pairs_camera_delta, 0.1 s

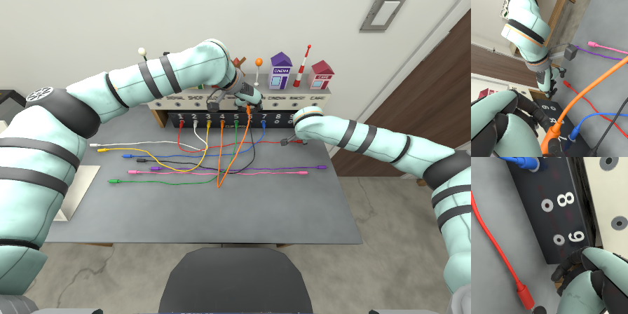R 261 -80 613, 42 50 76, -1 -83 55, 23, tips 14 15 91, 13 64 91, 6 36 62. L 43 -149 507, 0 23 97, -100 -1 0, 2, tips 14 -27 90, 16 -46 92, 6 -38 53. Base. Head 0 46. Camera 502, 0 -55 -83

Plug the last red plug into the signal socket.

R: position x=+0 y=+1 z=+0 grip=+1 thumb thumb_x=+0 thumb_y=+0 thumb_z=+0 middle middle_x=+0 middle_y=+0 middle_z=-1 | L: position x=+27 y=-8 z=+40 rotation rx=+0.8 ry=+0.1 rz=-0.7 grip=-2 thumb thumb_x=+4 thumb_y=-16 thumb_z=-8 index index_x=+2 index_y=+15 index_z=-10 middle middle_x=+0 middle_y=+0 middle_z=+0 | base forward=+0 left=+0 turn_left=+0.0 | head pan=+0.2 tilt=-0.1
